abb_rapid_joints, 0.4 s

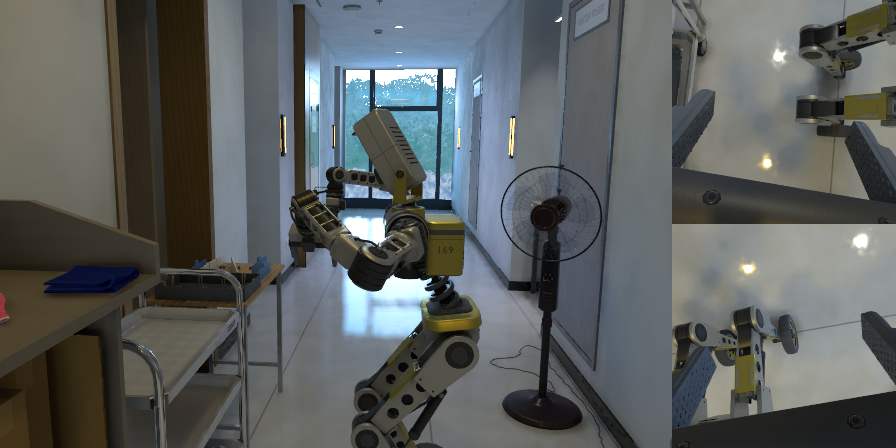R joints 21 107 -1 122 117 -93 34, 304 -360 973, 6 10 -99, -6 -99 -10, 110. L joints 75 73 -50 126 124 -89 -40, 308 190 974, -7 -54 -84, -99 14 -1, 99. Torso joints 290. Base. Camera 147 1696 1312, 7 -99 -15, -100 -7 0
T_ROB_R: MoveAbsJ [21.1,106.9,-1.4,121.9,117.5,-92.6,33.9], vmax, fine, tool0;
T_ROB_R: g_MoveTo 110.0;
T_ROB_L: MoveAbsJ [75.2,72.9,-49.7,125.6,124.3,-88.5,-40.0], vmax, fine, tool0;
T_ROB_L: g_MoveTo 99.0;
Set_torso [289.9];
Set_base [0.0,0.0,0.0];

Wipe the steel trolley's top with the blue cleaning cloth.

T_ROB_R: MoveAbsJ [31.9,98.9,-8.0,119.0,117.3,-94.3,36.5], vmax, fine, tool0;
T_ROB_L: MoveAbsJ [75.1,73.0,-49.8,125.7,124.1,-88.4,-40.1], vmax, fine, tool0;
Set_torso [291.0];
